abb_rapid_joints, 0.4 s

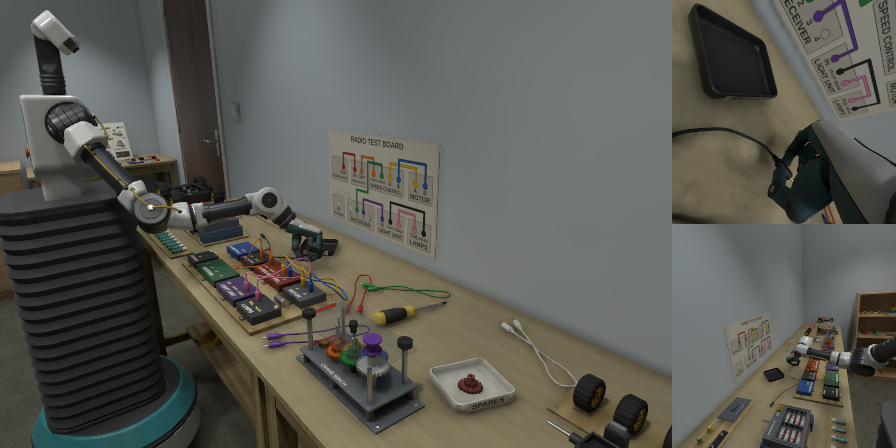R joints 25 36 67 15 -56 -7, 525 -597 25, -6 -37 -93, 99 -16 0, 0, tips 23 36 106, 19 56 108, 6 45 62, -10 44 56, -22 42 51. Torso joints 341. Base. Camera -95 -1645 533, 53 79 -31, 82 -57 -3
MoveAbsJ [25.4,36.3,67.3,15.2,-55.9,-6.7], vmax, fine, tool0;
g_MoveTo 0.0;
Set_thumb [22.9,36.5,106.3];
Set_index [18.6,55.9,108.1];
Set_middle [6.5,45.4,62.4];
Set_ring [-9.8,43.8,55.5];
Set_little [-21.9,41.5,50.6];
Set_torso [340.6];
Set_base [0.0,0.0,0.0];

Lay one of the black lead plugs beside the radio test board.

MoveAbsJ [28.4,37.1,57.2,18.1,-48.6,-11.9], vmax, fine, tool0;
g_MoveTo 0.3;
Set_thumb [22.7,59.2,89.8];
Set_index [23.3,34.6,92.8];
Set_ring [-9.9,43.9,55.4];
Set_little [-21.5,41.5,50.6];
Set_base [0.0,0.1,0.0];
